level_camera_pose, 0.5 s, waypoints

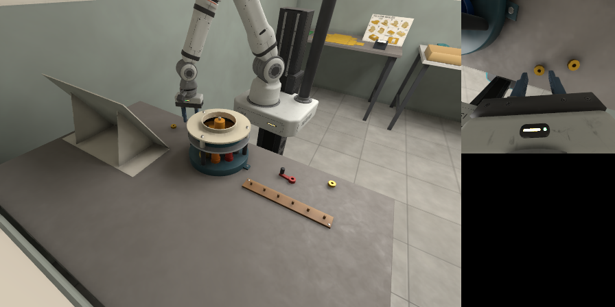R -155 528 879, 1 100 1, -99 1 11, 43. Base. Camera 578, 3 63 77, 100 -5 0
R461632470501600501401501511043 B500500500

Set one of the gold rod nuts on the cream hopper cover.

R461639470501600500401501511043
